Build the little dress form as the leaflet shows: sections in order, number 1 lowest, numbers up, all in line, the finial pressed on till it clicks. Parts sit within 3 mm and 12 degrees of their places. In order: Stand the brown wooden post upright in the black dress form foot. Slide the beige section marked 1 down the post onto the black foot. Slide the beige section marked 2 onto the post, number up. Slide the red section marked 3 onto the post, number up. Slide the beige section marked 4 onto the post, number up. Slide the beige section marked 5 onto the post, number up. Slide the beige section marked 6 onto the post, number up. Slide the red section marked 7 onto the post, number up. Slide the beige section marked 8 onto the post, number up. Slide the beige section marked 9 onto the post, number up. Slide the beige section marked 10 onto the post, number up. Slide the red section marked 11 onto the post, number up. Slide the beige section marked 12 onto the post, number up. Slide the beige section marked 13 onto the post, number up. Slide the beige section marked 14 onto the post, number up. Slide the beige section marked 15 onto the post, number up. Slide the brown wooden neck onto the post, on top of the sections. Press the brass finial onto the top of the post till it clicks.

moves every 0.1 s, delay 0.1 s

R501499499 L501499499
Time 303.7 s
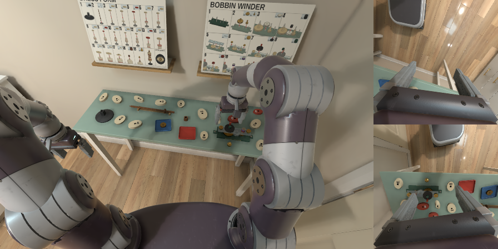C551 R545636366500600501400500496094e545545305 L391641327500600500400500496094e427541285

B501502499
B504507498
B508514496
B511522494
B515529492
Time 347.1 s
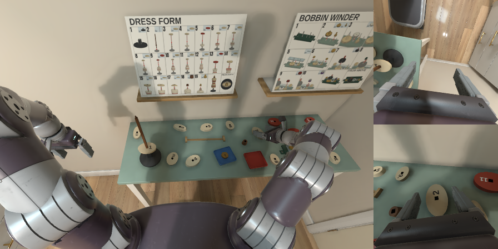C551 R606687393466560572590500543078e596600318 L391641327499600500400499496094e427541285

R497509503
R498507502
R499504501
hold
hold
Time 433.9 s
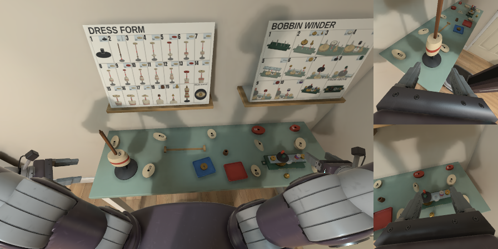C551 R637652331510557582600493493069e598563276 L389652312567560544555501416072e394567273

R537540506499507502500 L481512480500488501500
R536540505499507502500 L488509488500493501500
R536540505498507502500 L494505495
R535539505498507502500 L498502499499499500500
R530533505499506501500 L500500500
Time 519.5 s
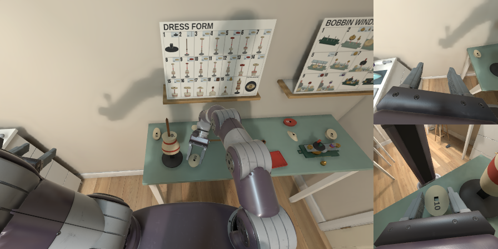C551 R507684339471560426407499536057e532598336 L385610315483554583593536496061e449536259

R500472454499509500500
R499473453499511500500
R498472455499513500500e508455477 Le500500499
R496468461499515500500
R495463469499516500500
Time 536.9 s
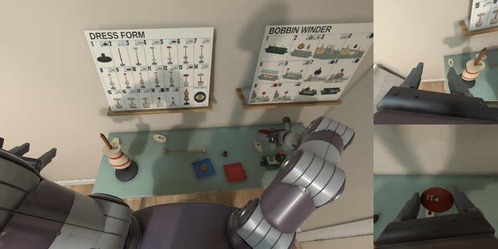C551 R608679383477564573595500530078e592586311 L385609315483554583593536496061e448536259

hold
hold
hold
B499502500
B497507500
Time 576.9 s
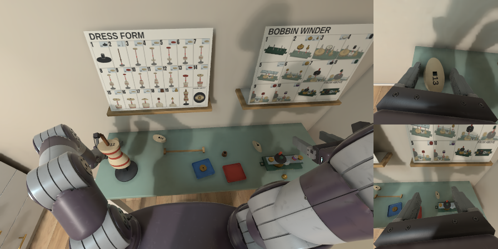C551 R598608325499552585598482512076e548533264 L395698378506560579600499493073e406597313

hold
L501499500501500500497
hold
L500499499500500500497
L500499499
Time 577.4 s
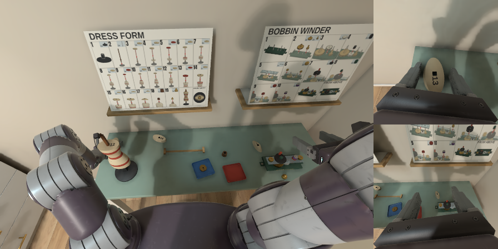C551 R598608325499552585598482512076e548533264 L395698378506560580600499493067e406598313

L500499499500500500497
hold
L501499500500500500497
hold
L500499499500500500497
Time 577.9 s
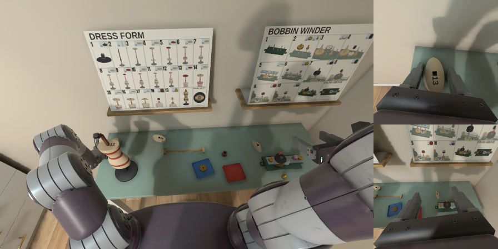C551 R598608325499552585598482512076e548533264 L395698378506560580600499493061e406598313

L500499499
L500499499500500500497
hold
L500499500500500501497
hold
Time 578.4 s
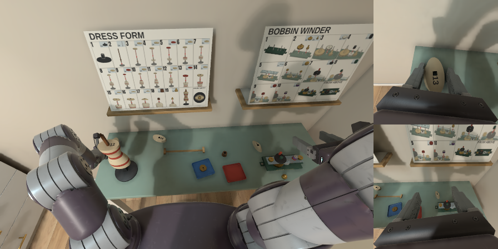C551 R598608325499552585598482512076e548533264 L395698378506560580600500493052e406597313

L501499499500500500497
hold
hold
hold
L500495499
L500489499
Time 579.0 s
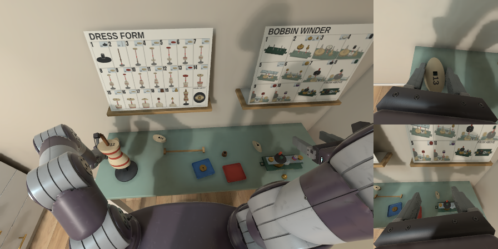C551 R598608325499552585598482512076e548533264 L395697378506560580600500493051e407597313

L501480498
L502469496500501500500
L502459493500503500500
L502452491500504500500
L503448490500504500500
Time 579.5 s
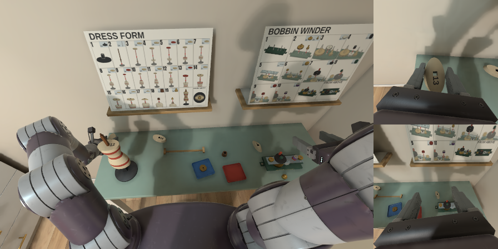C551 R598608325499552585598482512076e548533264 L396679375508560579599500490051e409580308

L503446489501505500500
L503446488500506500500
L503446488500506499500
L504447488500506499500
L504447487500507500500
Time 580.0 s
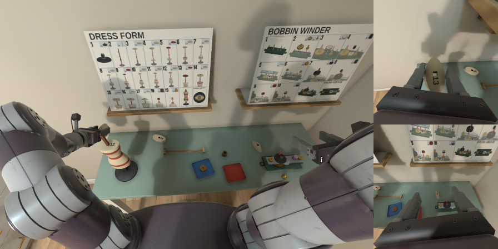C551 R598608325499552585598482512076e548533264 L397652369515560579598500482051e414561298

L504446486500508500500
L505447485500508499500
L505448484500509500500
L506448482500511500500
L507450479500513500500
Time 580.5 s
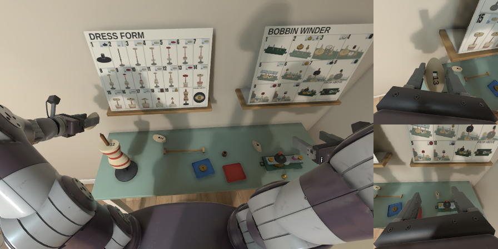C551 R598608325499552585598482512076e548533264 L400624361526560576595501467051e423545284

L508454477500514500500
L509461475500516499500
L510469474500519499500
L510479474500520500500
L510487474499520500500
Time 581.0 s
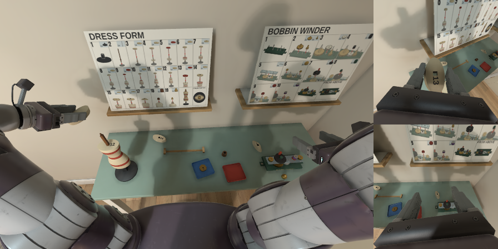C551 R598608325499552585598482512076e548533264 L405602346549560563579501439051e428538274

L510493474499520500500
L509498474500520500500
L509501475500520499500
L509503475499519499500
L509506476500519500500
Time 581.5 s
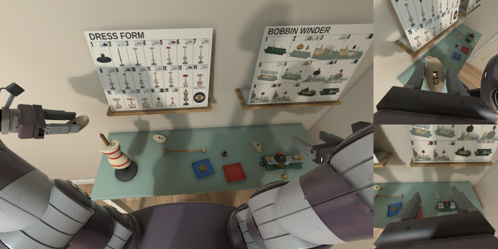C551 R598608325499552585598482512076e548533264 L410601332568560542552500415051e424539275

L509508477500520500500
L509511478499520500500
L508514480499520500500
L508515483500520500500
L507514486500519500500
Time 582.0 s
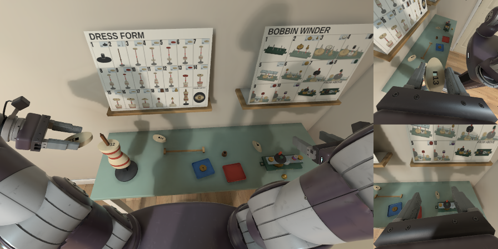C551 R598608325499552585598482512076e548533264 L415607321578560515518501402051e420542279

L506511489499518500500
L505508492500516500500
L504505495500512500500
L503502497500508500500
hold
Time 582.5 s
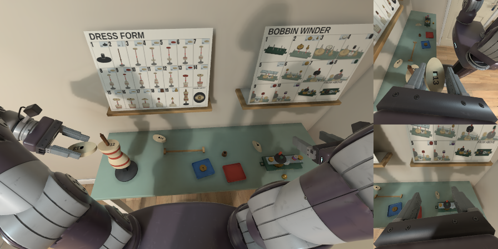C551 R598608325499552585598482512076e548533264 L417612317580560494492501400051e418545283

hold
hold
L503500508
L505500519
L508500531
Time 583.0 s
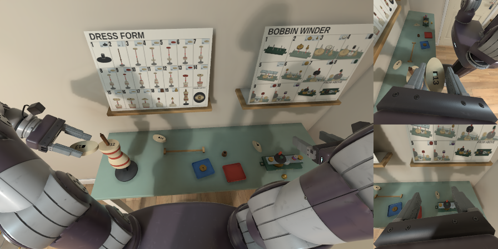C551 R598608325499552585598482512076e548533264 L418612320580560493491501400051e418545285

L510500537500499501500
L509502533
L507503524
L504503512
L501502503
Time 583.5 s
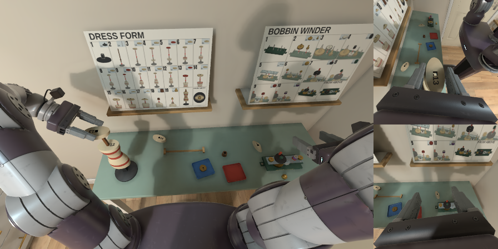C551 R598608325499552585598482512076e548533264 L422613335579561493491500400051e418549293

L500501499
hold
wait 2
L501500499
L501502499
L501503500
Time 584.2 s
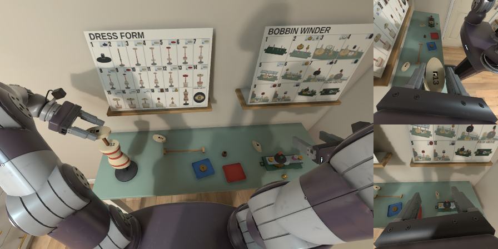C551 R598608325499552585598482512076e548533264 L422614335579561494492500400051e418549294

L501504500
L501504499
L501503499
hold
hold
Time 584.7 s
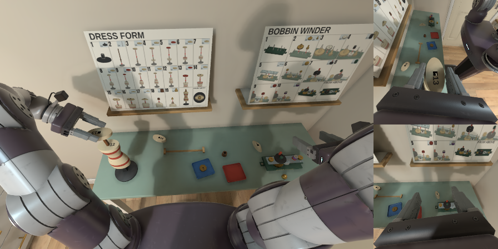C551 R598608325499552585598482512076e548533264 L422616335579561494492500400051e418550294

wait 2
L500500500
L500501500
L501501499
L501502499
hold
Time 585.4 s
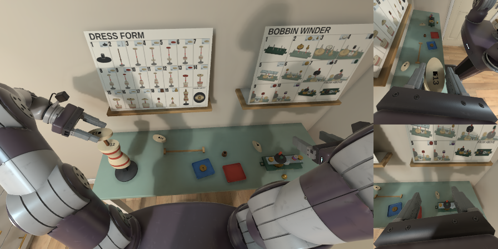C551 R598608325499552585598482512076e548533264 L422617335579561494492500400051e418550294

L500502500
L500502500
L500501499
hold
hold
hold
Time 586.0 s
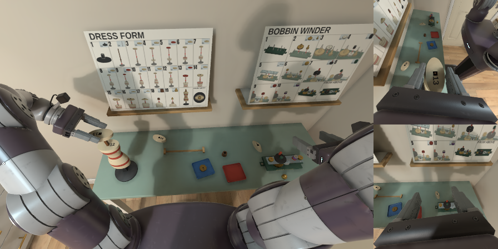C551 R598608325499552585598482512076e548533264 L422618335579561494492500400051e417550295

L501505500
L501512499
L500521499499501500500
L499527499
L500526500500500500500
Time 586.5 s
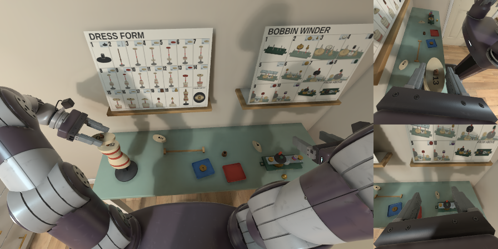C551 R598608325499552585598482512076e548533264 L422627335579560492491499400051e415554297

L501522500
L500514499
L500506499
hold
hold
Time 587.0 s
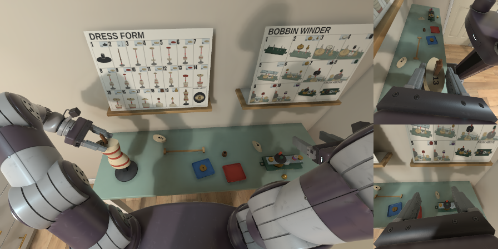C551 R598608325499552585598482512076e548533264 L422634335579560493491500400051e413557299

hold
L500500499500500500520
hold
hold
L501499500
hold
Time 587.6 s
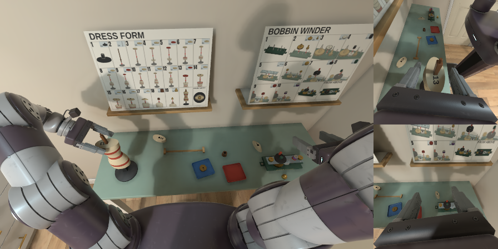C551 R598608325499552585598482512076e548533264 L422634335579560493491500400071e413557299

hold
hold
R496502503500499500487 L497498499
R490505508500498500500 L494497499
R481510516500496501500 L489496500
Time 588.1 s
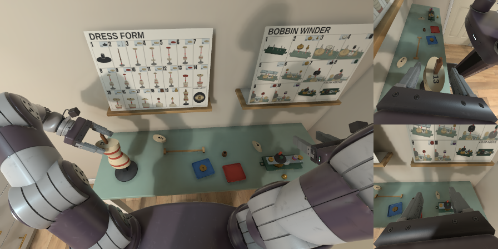C551 R596609327498552585597482513063e548533264 L421633335579560493491500400071e412557299

R473514522500494501500 L484495500
R466518526499493501500 L478494498500498500500
R461520527499492501500 L473494495500495500500
R458521526499491502500 L470496488500492500500
R457522524499490502500 L468498482500489500500
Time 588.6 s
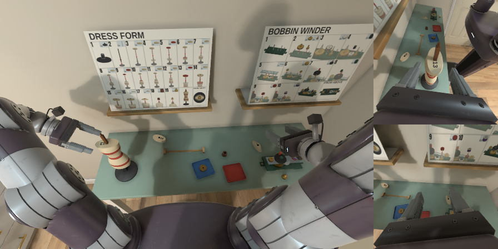C551 R577619342485554583595485527063e552535268 L408631333580560499499500400071e406559296

R457523522500490502500 L468500475500485500500
R456524520500490502500 L468502470500483500500
R456524518499490501500 L470502467500482501500
R455524516499490501500 L472503465500482501500
R454525514499489502500 L474503463499482500500
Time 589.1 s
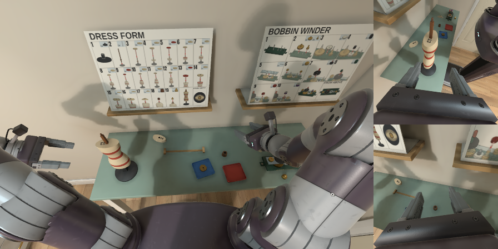C551 R552633354469555578589487545063e555540282 L390632317576560525531500405071e399558281

R454525513499489502500 L477502463499482500500
R454526513499489501500 L482502468500485501500
R454526512498489501500e488522526 L487502473500488500500
R454526511498489501500e484525521 L492501481499492500500e496496486
R454526510499489502500e483525522 L496500488499495500500e497493492
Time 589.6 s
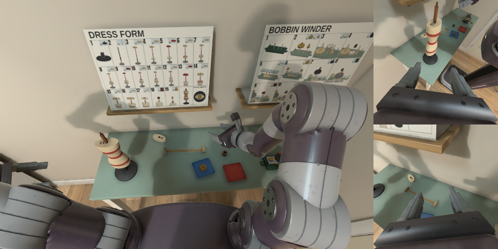C551 R526646362453557567578491562063e550550297 L381632301567560544555500416071e396556268

R454525509499490502500e482524526 L498500494e498496497
R455527509498490501500 Le501500499
R455526508498489501500
R454527506498489501500 L502499500
R454526504499489501500
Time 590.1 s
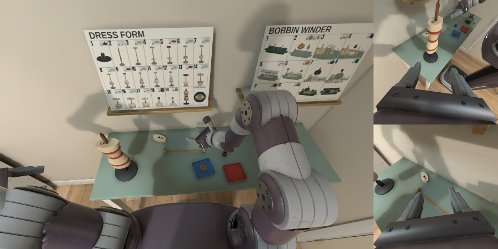C551 R500662367440558554564495577063e539564312 L380633300566560545556499417071e396556266

R454526501499489501500
R454526498498489500500
R454526495498489500500
R455526492498489501500
R457526490499490501500
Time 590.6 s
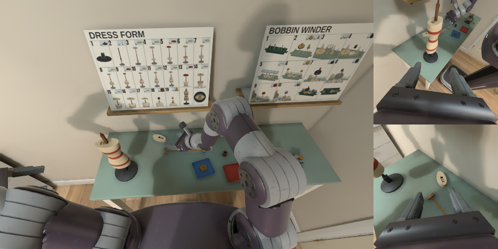C551 R474677366429560538546498589063e524579320 L380633300566560545556499417071e396555267

R463523496499491500500
R470519506499493500500
R480513521499496501500
R489509535500498501500
R495506541
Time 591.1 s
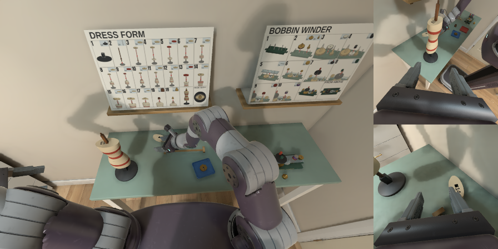C551 R459687374425560529536500593063e517592327 L381633300566560545556499417071e396555267

R499504540
R500502530
R501500519
R501499509
hold
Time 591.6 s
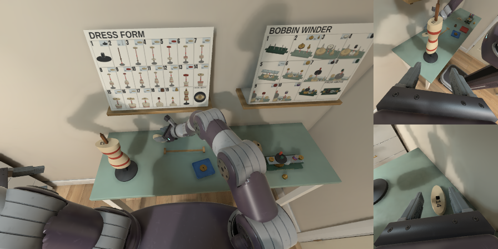C551 R458689387425560529536500593063e518599332 L381633300566560545556499417071e396555266

R501499500500500500500
hold
hold
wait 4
L502499499
hold
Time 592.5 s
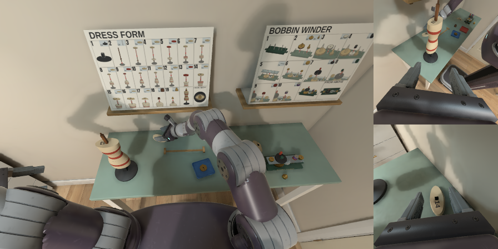C551 R458689388425560529536500593063e518600332 L381633300566560544556499417071e396555266

hold
hold
R500501499
R499505500
R497509500
R496511501
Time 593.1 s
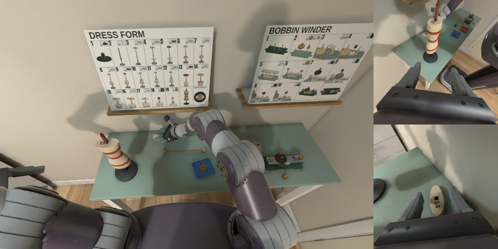C551 R457691388425560529536500593063e517602332 L381633300566560545556499417071e396555266

R497510500
R499507500
R500503499
hold
hold
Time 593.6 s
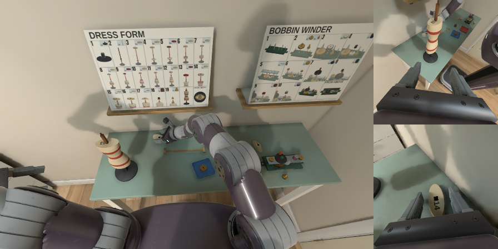C551 R456695388425560529536500593063e516606332 L381633300566560545556499417071e396555266

hold
R501499499500500500476
hold
hold
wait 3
R501495499
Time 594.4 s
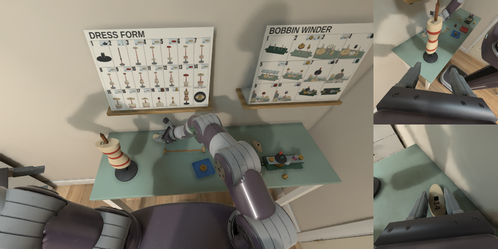C551 R456695388425560529536500593041e516606332 L381633300566560544556499417071e396555266

R501491498
R501486491
R502484482
R502485469
R502488457500499500500
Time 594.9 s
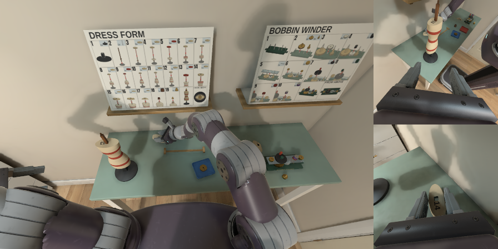C551 R456689380426560529536500593041e516597329 L381633300566560544556499417071e396555266

R501488452
R500485455500498500500
R495476464500495500500
R489466475499493500500
R485457485499492500500
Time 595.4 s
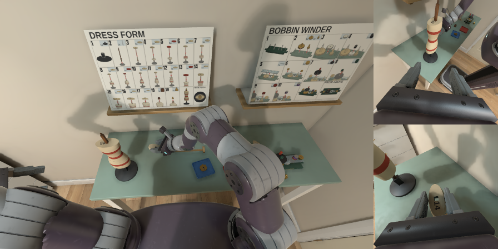C551 R454677360424560525531499595041e514581318 L381633300566560544556499417071e396555267

R482451490500491500500
R482448492500491500500
R482448493499491500500
R482448493499491500500
R482447493500491500500
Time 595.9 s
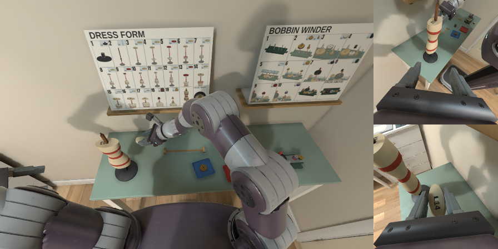C551 R444650356422561513516500599041e515563310 L381633300566560544556499417071e396555267

R482447493500490501500
R482448493500490501500
R482448493500491500500
R482448492500492500500
R482452490500492500500
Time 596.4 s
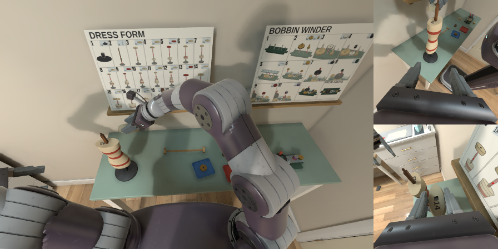C551 R434622352421561500499500600041e516552304 L381633300566560544556499417071e396555267

R481458487500493501500
R479471480500495501500
R479482475500497501500
R481493474500498500500
R484501476
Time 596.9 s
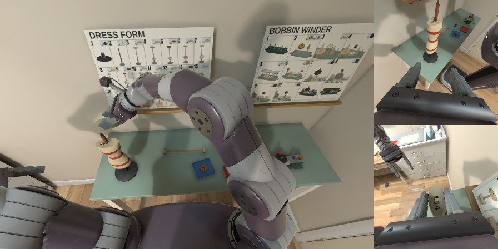C551 R422608341421561493491500600041e513549298 L381633300566560544556499417071e396555267

R489505482
R494507490
R499506495
R501503498
hold
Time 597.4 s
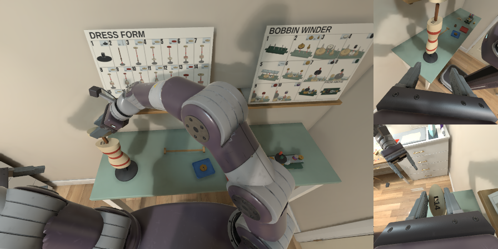C551 R419611336421561493491500600041e511549296 L381633300566560544556499417071e396555267

hold
hold
R501500500500500501500
R501502501499500501500
R501503501
R501504500
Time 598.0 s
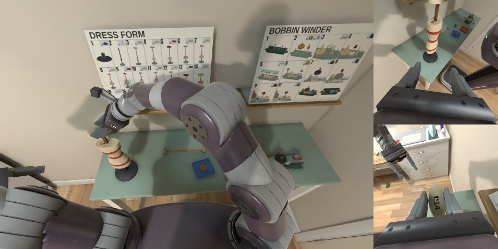C551 R418612337420560492490500600041e510550297 L381633300566560545556499417071e396555267

R501504499
R501503499
hold
R501500499
hold
hold
